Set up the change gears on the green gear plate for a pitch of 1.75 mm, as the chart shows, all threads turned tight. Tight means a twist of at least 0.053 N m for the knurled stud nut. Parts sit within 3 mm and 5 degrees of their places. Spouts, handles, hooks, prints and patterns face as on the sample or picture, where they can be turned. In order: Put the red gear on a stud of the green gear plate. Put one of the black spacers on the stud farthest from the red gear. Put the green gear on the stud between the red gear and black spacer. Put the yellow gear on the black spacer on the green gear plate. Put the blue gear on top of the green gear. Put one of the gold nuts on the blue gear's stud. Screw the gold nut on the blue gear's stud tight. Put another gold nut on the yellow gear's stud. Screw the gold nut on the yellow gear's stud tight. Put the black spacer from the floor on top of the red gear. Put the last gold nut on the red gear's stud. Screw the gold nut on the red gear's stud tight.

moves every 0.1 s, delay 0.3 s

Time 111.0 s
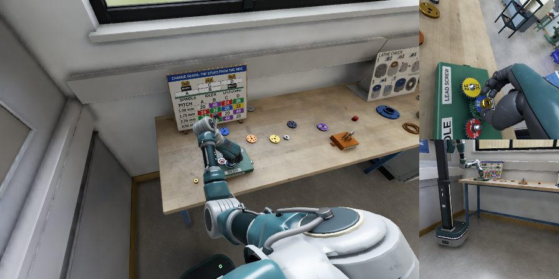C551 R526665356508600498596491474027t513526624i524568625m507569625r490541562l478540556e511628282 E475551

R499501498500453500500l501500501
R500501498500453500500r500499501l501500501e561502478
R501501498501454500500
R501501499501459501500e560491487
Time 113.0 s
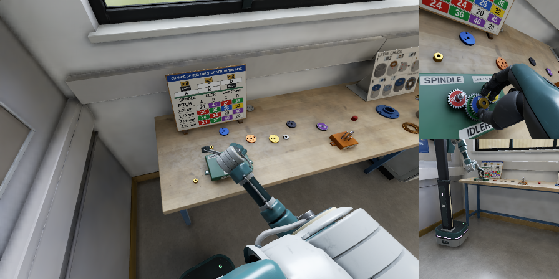C551 R525666356503600508539491592021t515525625i524561625m506560625r490540566l479539559e564632263 E475551

R499499499500520500500i500499500m500495500
R499499499500534500500t500511498i499496498m500498498
R498499499499546500500t502520495i498493497m500495496r500500497l500500498e451505523
R498499500499553499500t504526492i497490496m499493495e450499533
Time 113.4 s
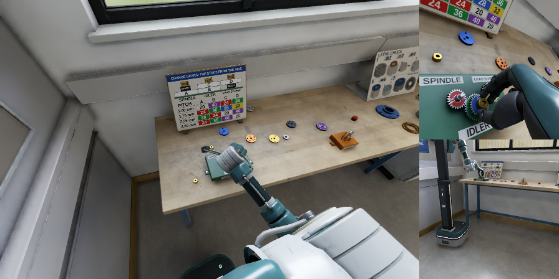C551 R525665356503600508542491590016t515524625i524556626m506554626r490540566l479539559e562632263 E475551

R500498501500555499500t507523493r500500497l501500497
R500498501500551499500t510523493i498490496m499490495r500500497
R500497502500545499500t514523494l501501498e441488524
R499497501500532500500t518522494r500500497l500500498e448488515
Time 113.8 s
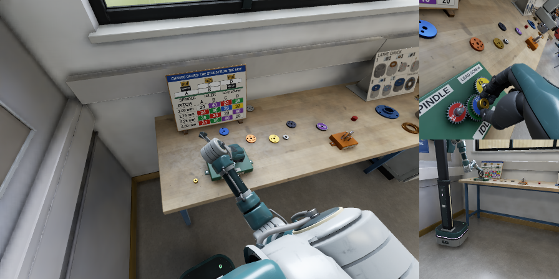C551 R526666356507600504586492550011t510528624i524554625m506553624r490540564l479540558e542635271 E475551

R498497500501516500500t521522494m499488494r500500497l500500498
Rt523520494m499486493l500500498
Rt514519495m499490495r500501497l500501498
hold
